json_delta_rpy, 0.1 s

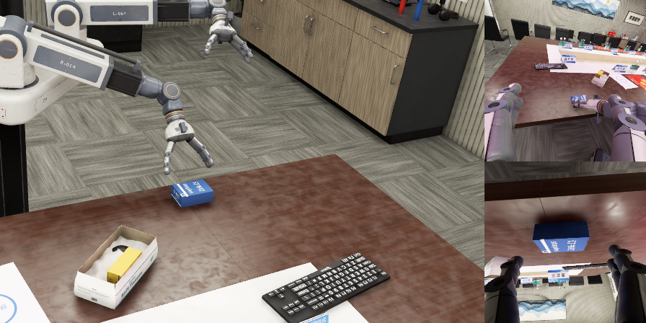R 604 -91 87, 51 -51 -69, 71 70 1, 126, tips 0 -74 146, 12 73 147, -12 73 147. L 618 202 366, 45 -82 -34, -85 -52 12, 126, tips 0 75 145, 12 -74 147, -12 -74 147. Camera 1098 -1781 1119, -17 86 -49, 96 26 12

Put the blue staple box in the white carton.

{"right": {"position": {"x": 1.8, "y": -4.6, "z": -10.0}, "grip": 0.97, "thumb": {"thumb_x": 0.0, "thumb_y": 3.0, "thumb_z": 2.0}, "index": {"index_x": 0.0, "index_y": -1.0, "index_z": 2.0}, "middle": {"middle_x": 0.0, "middle_y": -1.0, "middle_z": 2.0}}}
